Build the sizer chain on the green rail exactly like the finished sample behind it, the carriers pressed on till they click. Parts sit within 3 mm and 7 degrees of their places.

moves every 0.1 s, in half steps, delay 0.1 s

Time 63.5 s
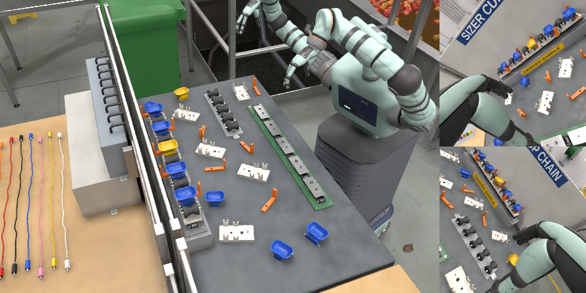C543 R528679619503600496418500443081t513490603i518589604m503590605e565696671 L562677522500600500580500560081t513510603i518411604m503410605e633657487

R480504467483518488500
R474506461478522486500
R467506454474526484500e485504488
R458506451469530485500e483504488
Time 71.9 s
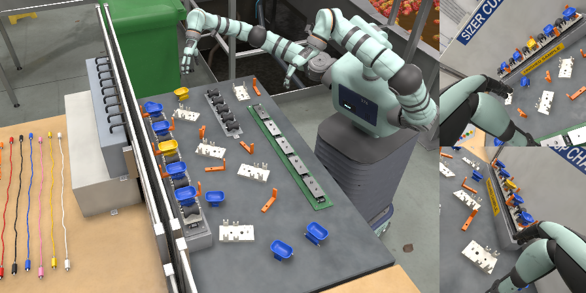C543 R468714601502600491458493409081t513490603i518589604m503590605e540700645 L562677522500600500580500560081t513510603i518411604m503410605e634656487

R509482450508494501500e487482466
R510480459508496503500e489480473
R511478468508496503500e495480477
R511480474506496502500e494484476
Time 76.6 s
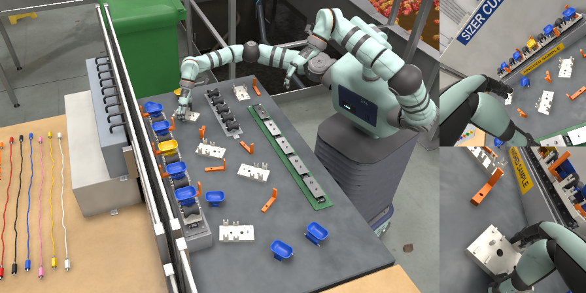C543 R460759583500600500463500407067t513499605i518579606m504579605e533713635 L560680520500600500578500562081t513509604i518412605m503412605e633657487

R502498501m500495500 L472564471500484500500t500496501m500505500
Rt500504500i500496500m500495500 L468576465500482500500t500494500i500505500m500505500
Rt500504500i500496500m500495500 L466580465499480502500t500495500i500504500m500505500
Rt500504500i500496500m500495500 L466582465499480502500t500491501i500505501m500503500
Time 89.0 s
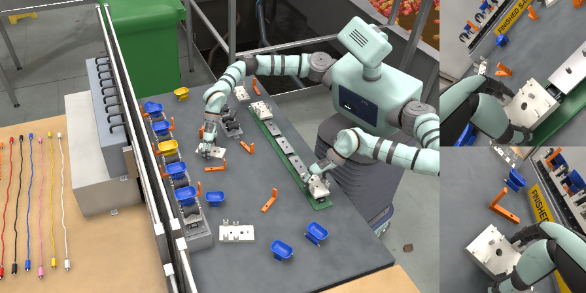C543 R487759525500600500467500406070t513498605i518581605m504580605e528716613 L578751474500600500595500532049t512491605i517430605m503429605e664699442

L502522501t505453482
L502526501
L502524501
R501498498
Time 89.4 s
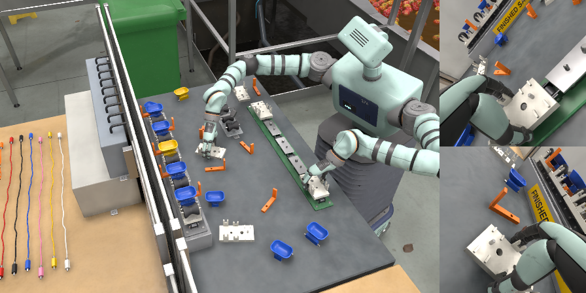C543 R487759526500600500467500406070t513498605i518581605m504580605e528716612 L578753474500600499595500532049t511492604i516430605m503430604e663700442

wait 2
R501498498t500502500i500496500m500497500 L502506501t504462490i501525495m500513498
R499498497t500505500i500494500m500495500 L502498501500500500500t501486499i500509500m500505500
Ri500494500m500495500 L502496501t500501500i500499500m500499500
R502496501t500504500i500494500m500495500 Lt500501500i499499500
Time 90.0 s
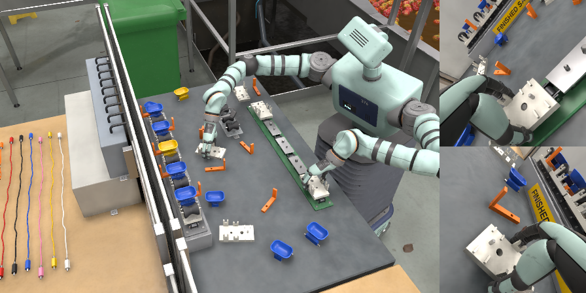C543 R487759525500600500467500406061t513502605i518575605m504576605e528716612 L578752474500600499595500532052t511494604i516430605m503429605e663700442

Rt500504500i500494500m500495500 Lt500501500i499498500m500498500
Rt500504500i500494500m500495500 L503494503t500501500i500498500m500498500
Rt500504500i500495500m500495500 L501480503t500504499i500494500m500494500
Rt500499500i499500500m500495500 L502462501t501508499i501490500m500490500
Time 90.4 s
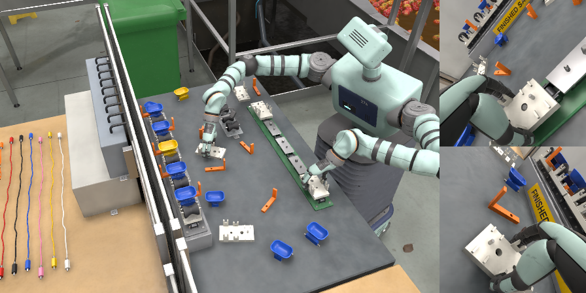C543 R487759525500600500467500406054t513504605i518570605m504571605e528716612 L578751474500600499595500532058t511496604i516426605m503426605e664699442

Rt500506500i500496500m500499500 L504442501t501506500i501493500m501493500
Rt501521498i500487499m500495499 L502428501t501502500i501498500m501498500
Rt502535493i500479496m500491498 L502424501t501499501i501502500m500502500
Rt502538491i499476495m500488497 L501426503
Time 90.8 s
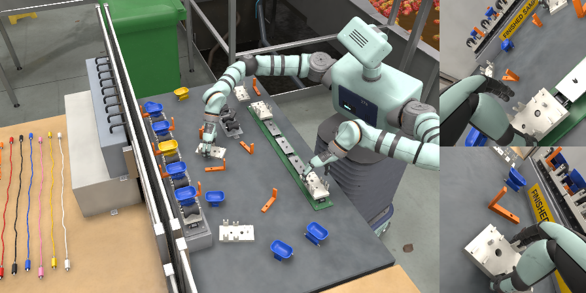C543 R487759525500600500467500406051t513506604i518569605m504570605e528716612 L578739474500600499595500532069t512501604i517420605m504419605e665693444

Rt503538490i499474494m500486497 L502438501
L502456501
L502476501
R504492501
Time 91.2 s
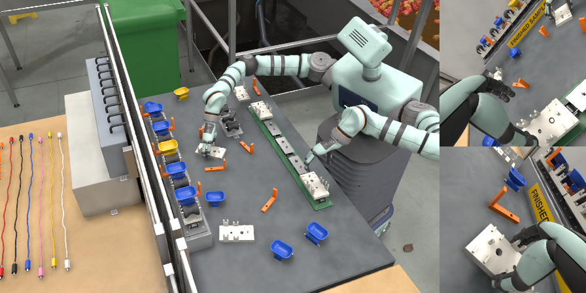C543 R487759525500600500467500406050t513507605i518569605m503570605e528716612 L578727474500600499595500532067t513500605i518421605m503421605e666689445

R506470502
R509444505500494500500
R525434513500476500500
R544436520500458500500
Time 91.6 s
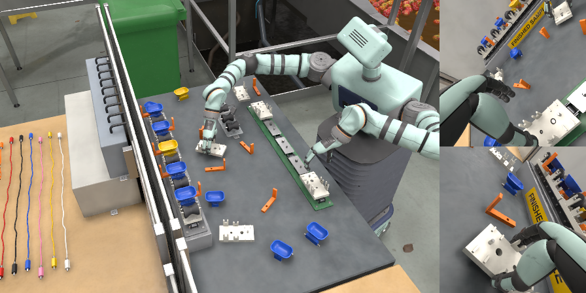C543 R489750526500600500474500403050t513507604i518569605m503570605e528712614 L578727474500600499595500532067t513500605i518421605m503421605e666689445

R555456524500448500500
R558476527500444500500
R560488528501442498500
R561492526501440498500
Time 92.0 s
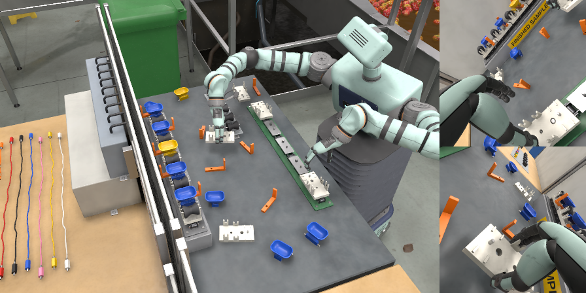C543 R501744532499600500515500401050t513507604i518569605m503570605e529710619 L578727474500600499595500532067t513500605i518421605m503421605e666689445

R560494528501440498500
R560494528501440498500
R561492526501440498500
R561492526501442498500 L502496501
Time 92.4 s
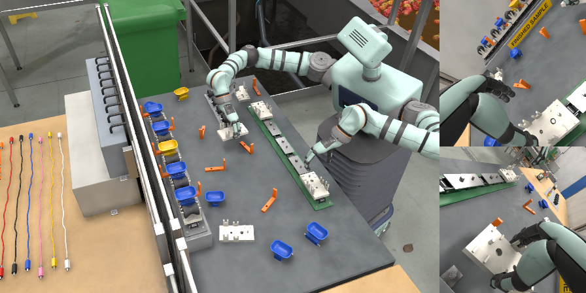C543 R514743537499600500557500418050t513507604i518569605m503570605e529709620 L578727474500600499595500532067t513500605i518421605m503421605e666689445

R560494528501442498500
R560494528500440500500
R558494527500440500500
R561492526501442498500
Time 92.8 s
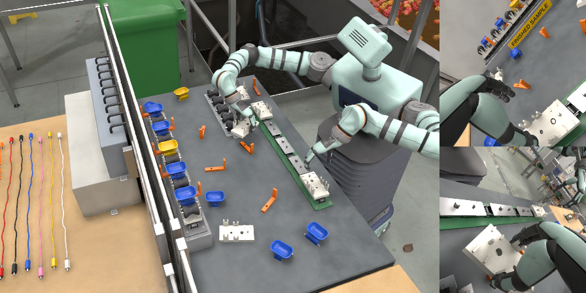C543 R525742543499600499584501445050t513507604i518569605m503570605e530707620 L578727474500600499595500532067t513500605i518421605m503421605e665689445

R561494526501442498500
R560494528503440499500
R560492528503440499500
R561494526501442498500
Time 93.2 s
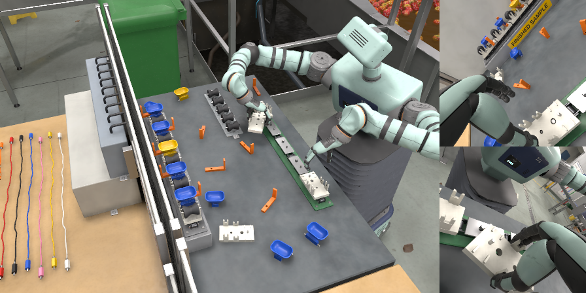C543 R537741548499600500599500486050t513507604i518569605m503570605e530705619 L578727474500600499595500532067t513500605i518421605m503421605e665689445

R561502526500442500500
R556512526500444500500
R540526519501462498500
R520536509501482498500
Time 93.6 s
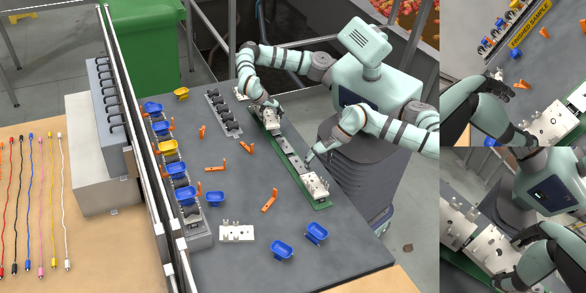C543 R550744554500600499596500529050t513507604i518569605m503570605e530704616 L578727474500600499595500532067t513500605i518421605m503421605e665689445

R507524505500492500500
R504506501
hold
hold
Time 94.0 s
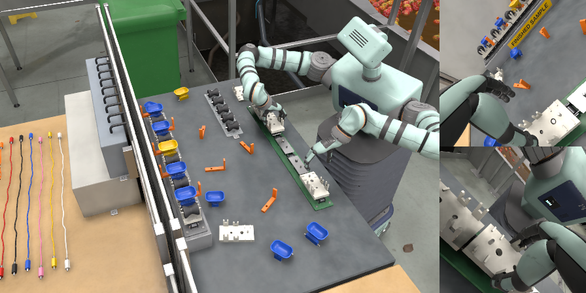C543 R551748554500600499595500532050t513507604i518569605m503570605e529706616 L578727474500600499595500532067t513500605i518421605m503421605e665689445

R504500501503500499500
R504504501
R504508501
R503510503
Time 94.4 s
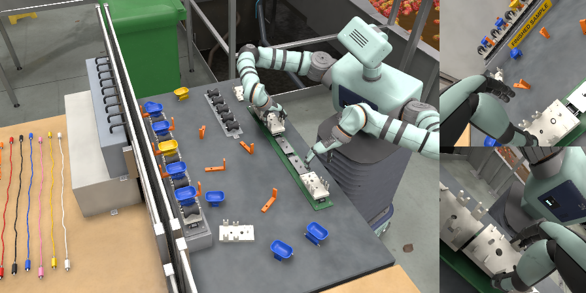C543 R551749554500600501595499533050t513507604i518569605m503570605e529707616 L578727474500600499595500532067t513500605i518421605m503421605e665689445

R503510503
R502510501
hold
hold
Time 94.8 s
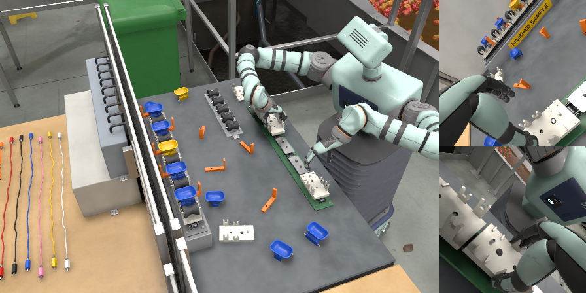C543 R551751554500600501595499533050t513507604i518569605m503569605e529707616 L578727474500600499595500532067t513500605i518421605m503421605e665689445

hold
R502510501t503543487i499470492m501484496
R501516503t504547484i499467491m501482496
R501520503t504548483i499467490
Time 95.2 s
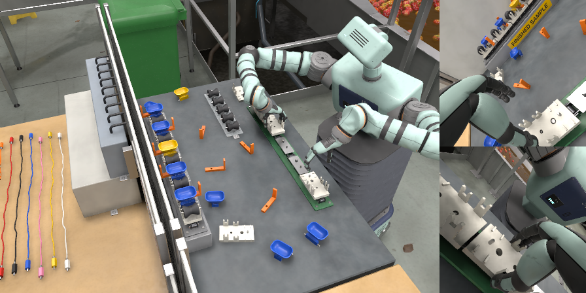C543 R551751554500600500595500533049t513507604i518569605m504569605e529708616 L578727474500600499595500532067t513500605i518421605m503421605e665689445

R500526500m500483496
hold
hold
hold
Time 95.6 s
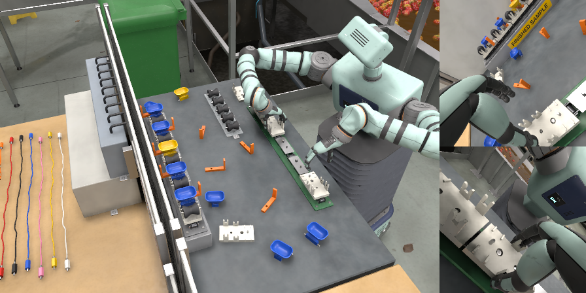C543 R551753554500600500594500533049t513506604i516568605m503568605e529709616 L578727474500600499595500532067t513500605i518421605m503421605e665689445

R502506501t503539490i501475494m500487497 L480508491500516500500t500498500i500503500m500503500
R501496503t501514499i500491499m500495499 L461518480500534500500t500493500i500508500m500509500
R502496501t500499500i500501500m500501500 L444526472500548500500t500489500i500512500m500512500
Ri499501500m500501500 L436528466499558502500t500490500i500512500m500512500
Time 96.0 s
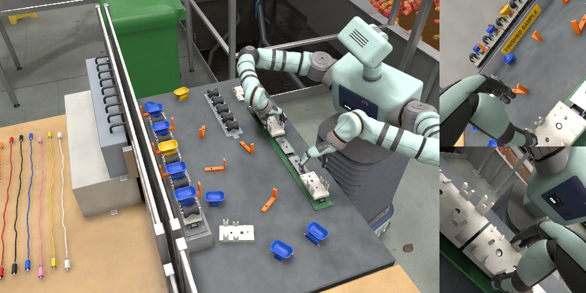C543 R551752554500600501594499533052t513505604i517569605m503570605e529708616 L570731470501600499599500510053t513494605i517429605m503429605e661695443

Rt500498500i499501500m500501500 L432532465499562502500t500490500i500512500m500512500
R501494503t500499500i499502500m500502500 L431534463501562503500t500491500i500505500m500505500
R501472503t500495499i500505500m500505500 L429534462500562500500t500491500i500505500m500505500
R502448501t500492499i501510500m500510500 L430534464500560500500t500497499i500504499m500502500
